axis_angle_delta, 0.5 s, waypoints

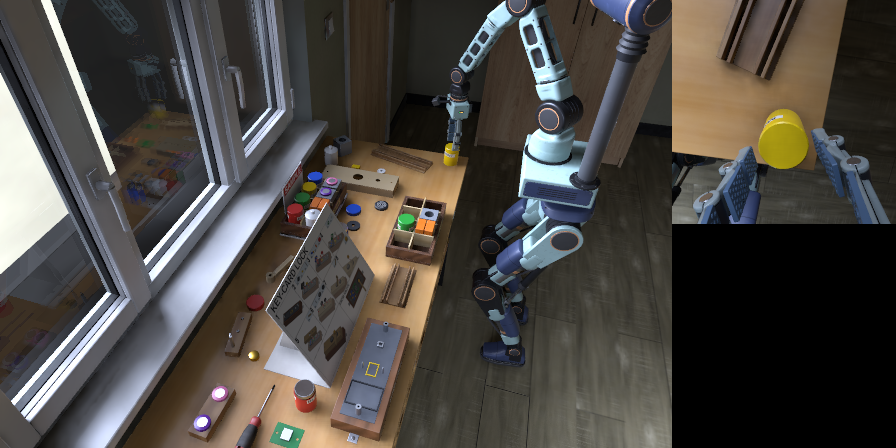R 359 -202 104, -1 0 -100, 39 -92 0, 62. Base. Camera 214 1586 1214, 26 -71 -66, -95 -31 -3

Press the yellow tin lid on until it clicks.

position: 0.0 0.0 0.0; gripper: 3.4
base: 0.0 0.0 0.0
